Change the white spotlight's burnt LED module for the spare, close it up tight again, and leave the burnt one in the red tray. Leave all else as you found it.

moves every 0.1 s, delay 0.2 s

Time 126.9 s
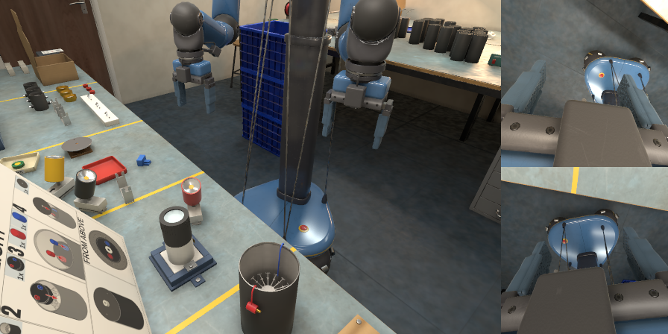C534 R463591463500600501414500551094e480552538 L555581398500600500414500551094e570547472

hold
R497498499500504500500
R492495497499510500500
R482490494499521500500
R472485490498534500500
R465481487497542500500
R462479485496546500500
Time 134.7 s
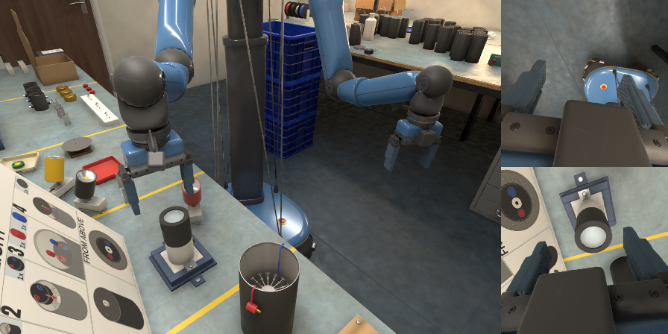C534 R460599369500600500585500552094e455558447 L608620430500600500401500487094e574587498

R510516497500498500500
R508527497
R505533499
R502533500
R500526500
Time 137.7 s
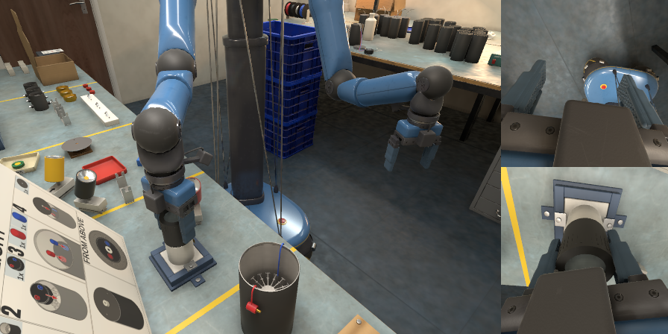C534 R464618368501600501407500537057e456558447 L608620430500600500401500487094e574587498

R500500500499446501500
R500500500499446501500
R500500500499447501500
R500500500499447501500
R500500500499447501500
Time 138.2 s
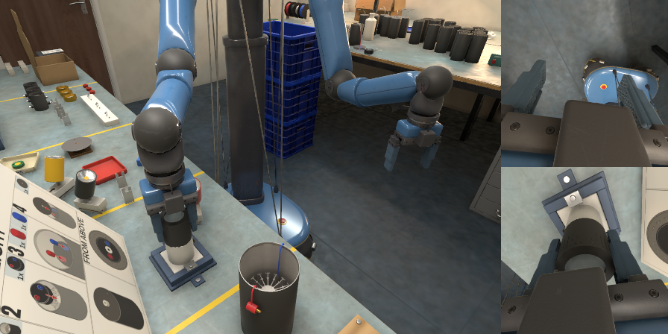C534 R464618368500600501415501448057e456558447 L608620430500600500401500487094e574587498

R500500500499447500500
R500500500499447500500
R500500500499446500500
R500500500499446500500
R500500500499447500500
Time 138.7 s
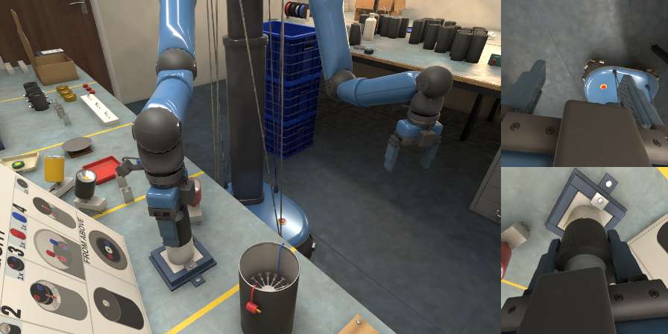C534 R464618368500600501500501400057e456558447 L608620430500600500401500487094e574587499

R500500500499447500500
R500500500499447500500
R500500500499451500500
R500500500499469500500
hold
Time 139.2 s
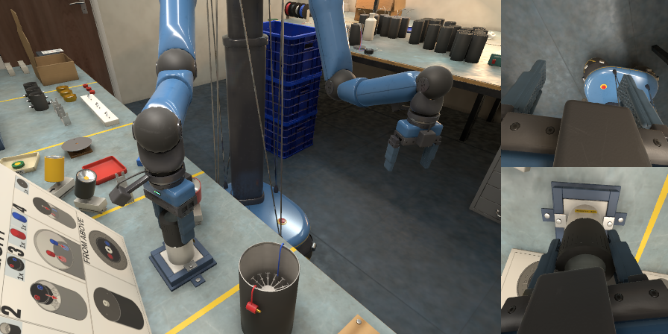C534 R464618368500600500589500455057e457558447 L608620430500600500401500487094e574587499

hold
hold
R500500500499500500510
hold
hold
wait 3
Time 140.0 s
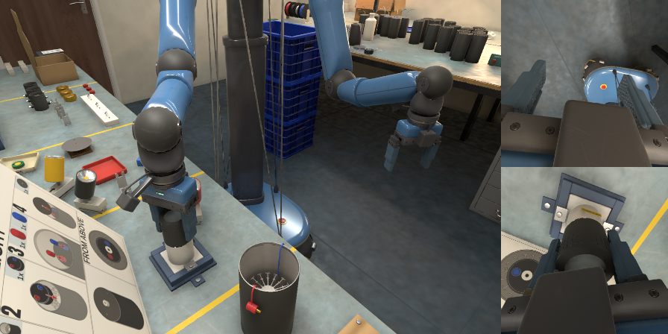C534 R464618368500600500593500464057e457558447 L608620430500600500401500487094e574587498

R500499500500512500500
R500499500500534500500
R500499500500548500500
R500500500500552499500
R500500500500553499500
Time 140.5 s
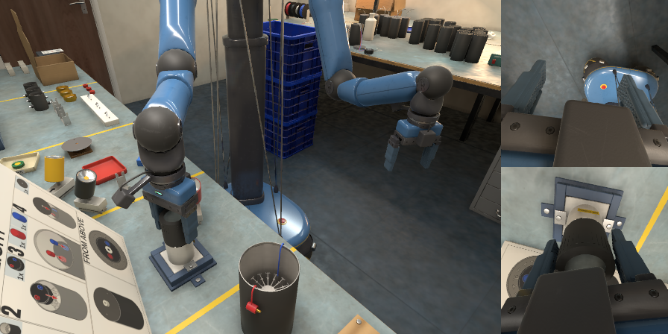C534 R464618368500600500581500442067e457559448 L608620430500600500401500487094e574587499

R500500500500554500500
R500499500500554500500
R500499500500553500500
R500500501500553500500
R500500501499553500500
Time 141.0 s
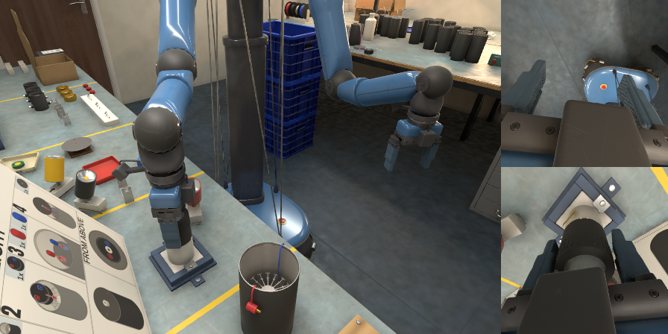C534 R464618368500600500493500400067e457558447 L608620430500600500401500487094e574587498

R500500500499553500500
R500499500500553499500
R500499500500553499500
R500500500500553499500
R500500500500553500500
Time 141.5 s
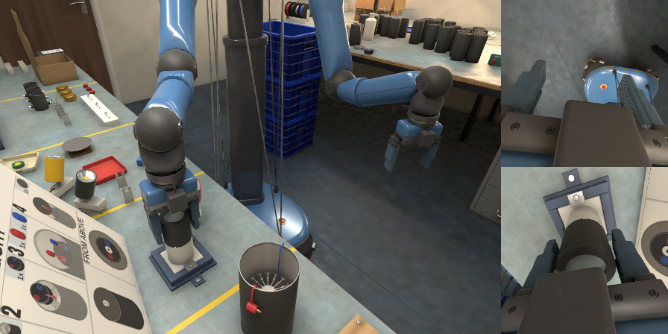C534 R464618368500600500407500464067e457559448 L608620430500600500401500487094e574587498

R500499500500553500500
R500499501500553499500
R500500501500554499500
R500500500500553500500
R500500500500553500500
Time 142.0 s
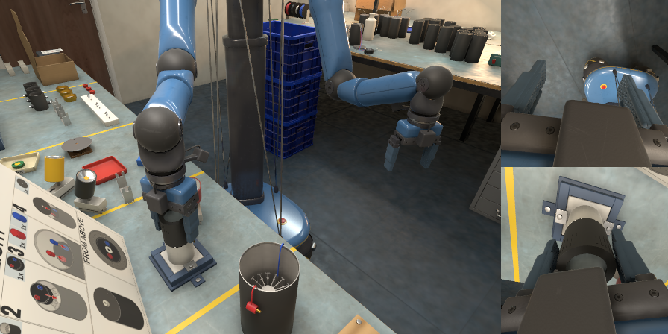C534 R464618368500600500415500552067e457559448 L608620430500600500401500487094e574587498

R500500500499553500500
R500500500499553500500
R500499500500553499500
R500499501500553499500
R499500501500553500500
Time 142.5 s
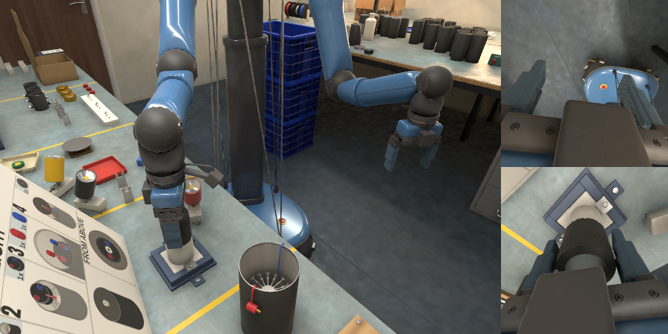C534 R464618368500600500501500600067e457559448 L608620430500600500401500487094e574587498

R500500500500554500500
R500499500500541500500
R500499500500519500500
R500500500
hold
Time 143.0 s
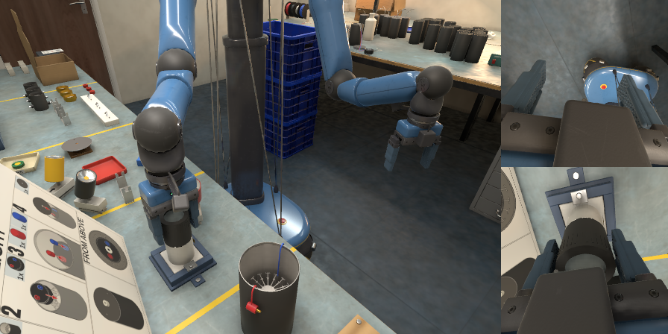C534 R464618368500600500582500557067e457558447 L608620430500600500401500487094e574587498

R500500500499500500481
hold
hold
hold
hold
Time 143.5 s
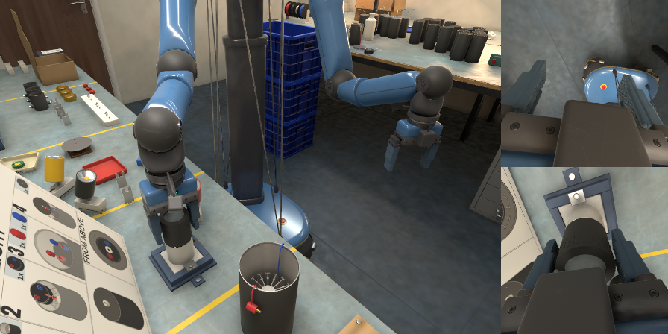C534 R464618368500600499584500554067e457559448 L608620430500600500401500487094e574587498

hold
R500499500500487500500
R500499500500466500500
R500499500500452500500
R500499500501447501500
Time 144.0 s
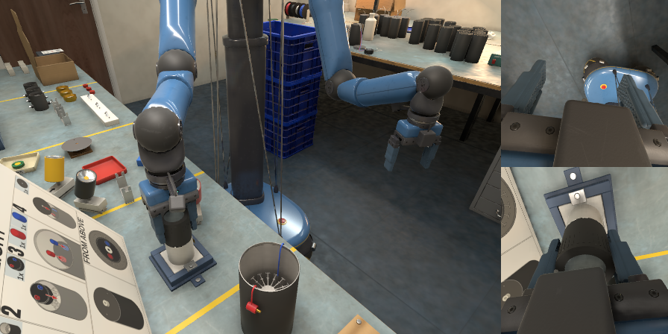C534 R464618368500600500580500560057e457559448 L608620430500600500401500487094e574587499

R500499500500446501500
R499499500500447501500
R499499500500447501500
R499499500500447501500
R499499500500447502500
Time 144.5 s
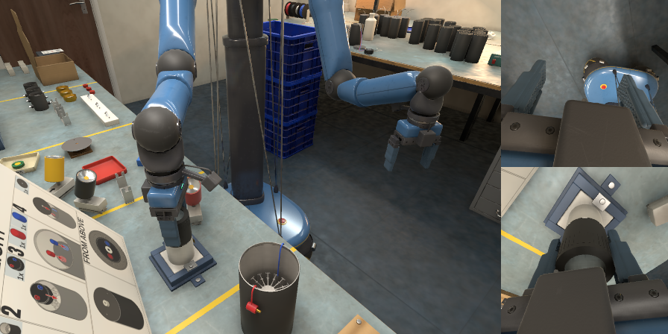C534 R464618368501600500494500600057e456559448 L608620430500600500401500487094e574587499

R499499500500447502500
R500499500499447502500
R500499500499447502500
R500499500499446501500
R499499499499446501500
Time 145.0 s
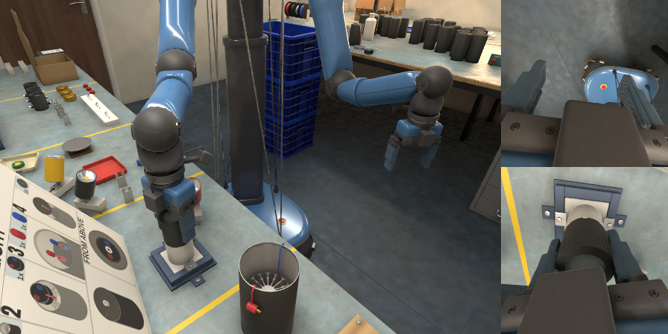C534 R464618368501600500407501537057e456559448 L608620430500600500401500487094e574587498

R499499499499447501500
R500499499499447501500
R500499499499447501500
R500499499498447501500
R500499499498446501500
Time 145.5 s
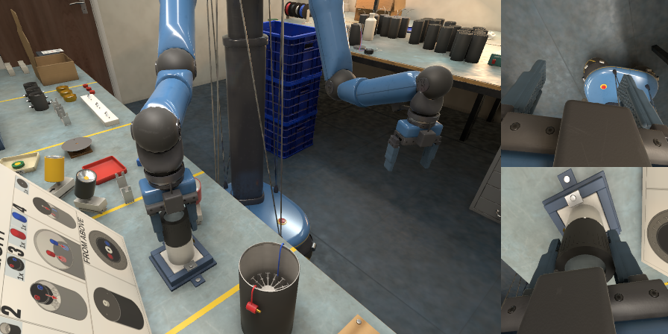C534 R464618368501600501420501440057e456558447 L608620430500600500401500487094e574587498

R500499499498446501500
R500499499498447500500
R500499500498447500500
R500499500499447500500
R500499500499447500500
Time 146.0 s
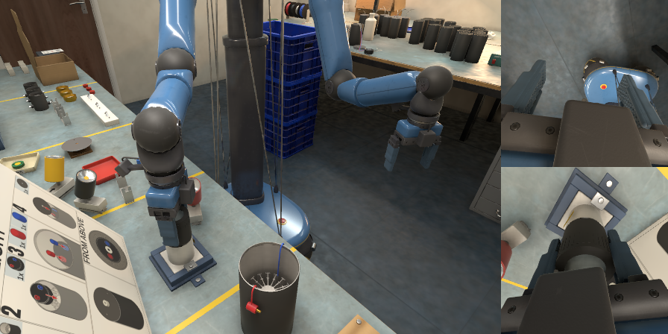C534 R464618368500600501500501400057e456558447 L608620430500600500401500487094e574587498

R500499500499447500500
R500499500499447500500
R500499500499459500500
R500500500499481500500
hold
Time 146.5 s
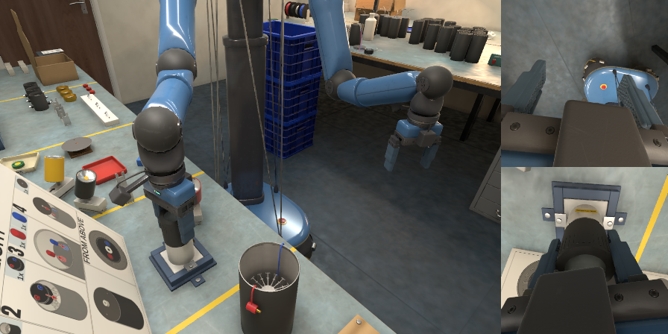C534 R464618368500600501586501448057e457558447 L608620430500600500401500487094e574587498

hold
R500500500499500500510
hold
hold
hold
hold
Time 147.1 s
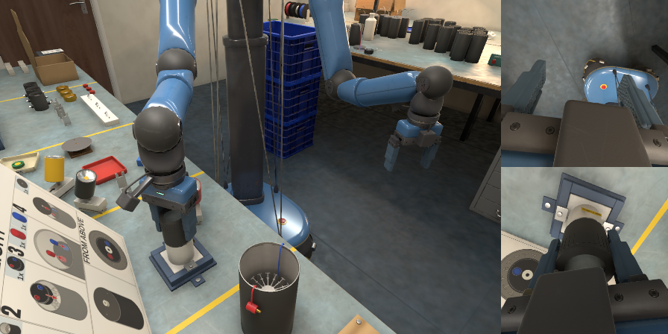C534 R464618368500600501593501464058e457558447 L608620430500600500401500487094e574587498

hold
R500499500500503499500
R500499500500522499500
R500500500500543500500
R501500501500552500500
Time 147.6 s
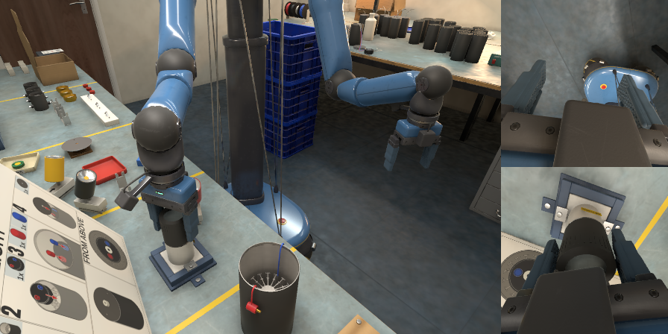C534 R464618368500600500590500457067e456558448 L607620430500600500401500487094e574587498

R501499500500553500500
R500500500500553500500
R500500500499553500500
R500500501499554499500
R500499501500554499500
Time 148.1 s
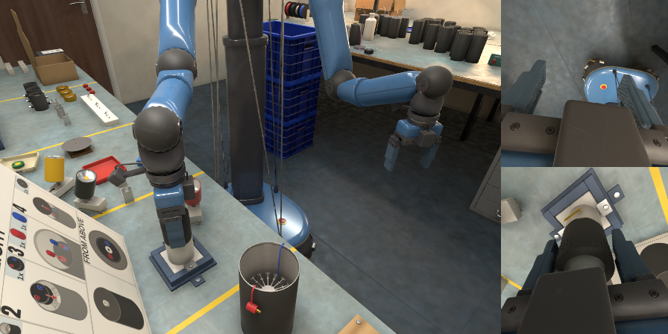C534 R464618368500600500514500401067e457558447 L608620430500600500401500487094e574587498

R499499500500553500500
R500499499500553500500
R500500500500553499500
R500500500500553499500
R500500501500553500500
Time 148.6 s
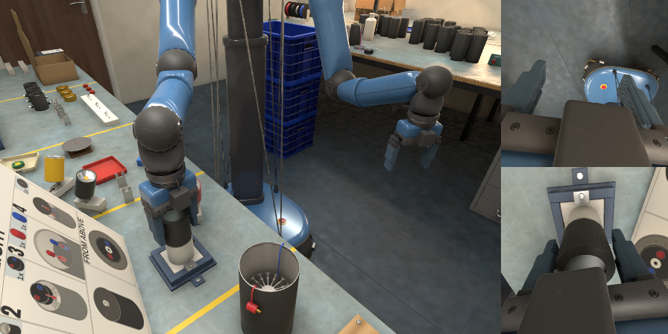C534 R464618368500600500422500437067e457559448 L608620430500600500401500487094e574587498

R500499501500553500500
R500500500500553499500
R500500500500553499500
R500499500500553500500
R500499500500553500500
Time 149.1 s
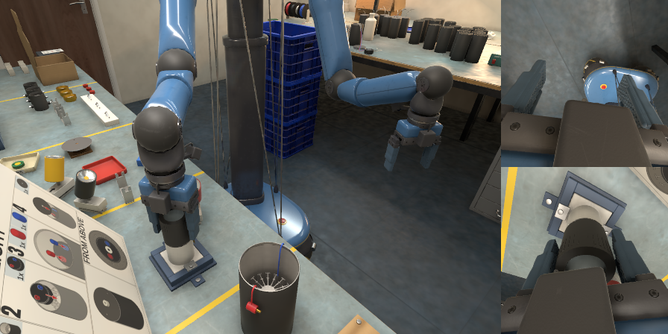C534 R464618368500600500406500534067e457559448 L608620430500600500401500487094e574587498

R500500500499553500500
R500500501499553500500
R500500501500553499500
R500499500500553499500
R500499500500554500500
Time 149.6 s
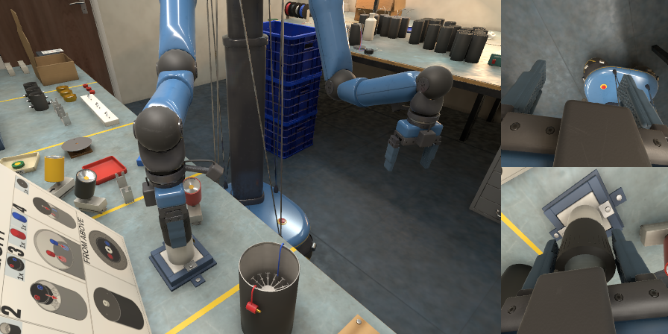C534 R464618368500600500480500598067e457559448 L608620430500600500401500487094e574587498

R500500500500554500500
R500500500499553500500
R500499500499549500500
R500500501500531499500
hold
